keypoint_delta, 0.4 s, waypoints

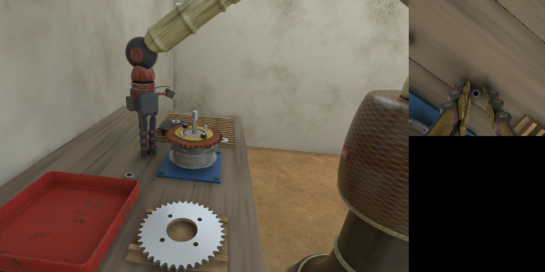R -162 333 647, 0 100 0, -57 0 82, 22. Camera 356, 2 40 92, 100 -6 0

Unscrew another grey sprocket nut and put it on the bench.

R523390490482500492517500505
